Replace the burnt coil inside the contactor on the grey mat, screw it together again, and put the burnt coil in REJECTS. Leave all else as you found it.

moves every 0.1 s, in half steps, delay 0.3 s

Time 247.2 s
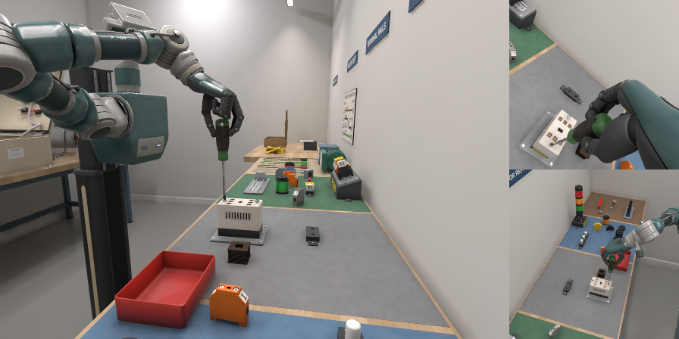C511 R482510423507600499599493493024t512525625i523562624m507567625r490543556l478542551e401478363

R524480499500442500500
R538478494502416499500
R541484494502406499500t502525492i498488496e515522496
R544498495502404499500t496524492i498487495e536520501
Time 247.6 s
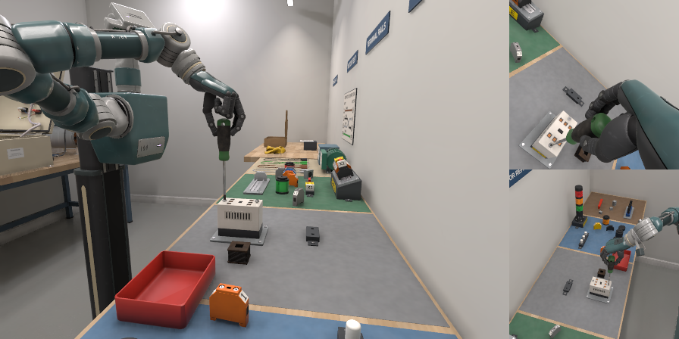C511 R483509423506600499600494504024t517526625i523564625m507567626r490543556l478542551e401479362

R544500495502402499500e560518507
R544502495499402498500t494524493m500490496e579514515
R542502496499404498500e594510524
R538502497502410499500t495524492i499488496e597508532
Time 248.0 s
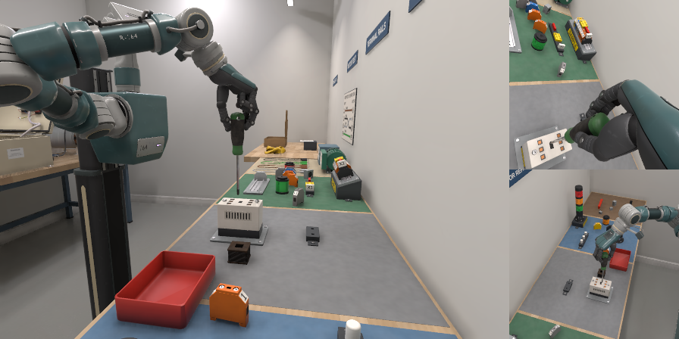C511 R492506421506600505576493564022t523527624i523564625m506564625r490543556l478542551e404483362

R533504497502422499500e591506537
R522504499499446498500
R508500501499474498500
Rt498525492i499490497
